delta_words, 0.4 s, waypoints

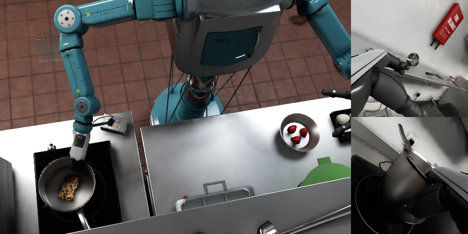R -209 1308 320, -9 94 -32, -23 -33 -92, 0, tips 15 45 123, 20 61 123, 3 56 125. L 485 844 359, -98 16 -8, -6 14 99, 96, tips 15 12 123, 21 -106 124, 4 -106 125. Camera 1461, 9 93 36, 100 -9 0

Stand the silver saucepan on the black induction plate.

R right 1 down 27 tipnear 1t505528484i500496499m502488493 L away 1
